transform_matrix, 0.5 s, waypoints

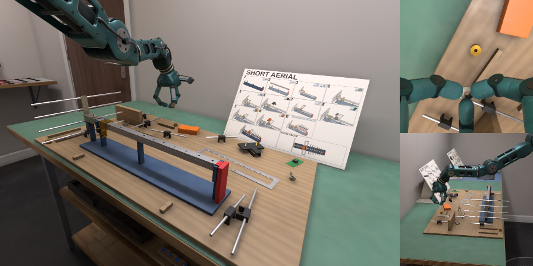R 679 202 91, 0 0 -100, -100 -2 0, 12, tips 0 -14 136, 13 7 136, -13 7 136. Base. Camera 64 -362 315, 78 50 -38, 56 -83 5
matrix: 0.018 -1.000 0.004 0.679 -1.000 -0.018 -0.002 0.202 0.002 -0.004 -1.000 0.091; gripper: 0.012; thumb: 0.000 -0.014 0.136; index: 0.013 0.007 0.136; middle: -0.013 0.007 0.136
base: 0.000 0.000 0.000

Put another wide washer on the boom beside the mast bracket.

matrix: 0.018 -1.000 0.004 0.679 -1.000 -0.018 -0.002 0.202 0.002 -0.004 -1.000 0.185; gripper: 0.000; thumb: 0.000 -0.012 0.134; index: 0.009 0.005 0.133; middle: -0.009 0.005 0.133
